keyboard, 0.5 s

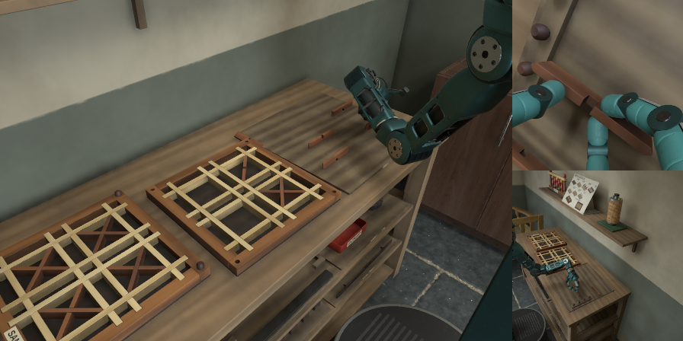R 402 674 1191, 27 93 26, -66 37 -65, 27, tips 0 -40 153, 11 6 153, -11 6 153. Base. Camera 745, 0 60 80, 100 0 0

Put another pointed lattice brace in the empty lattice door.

> a17 r8 s17 i1 q2 x14
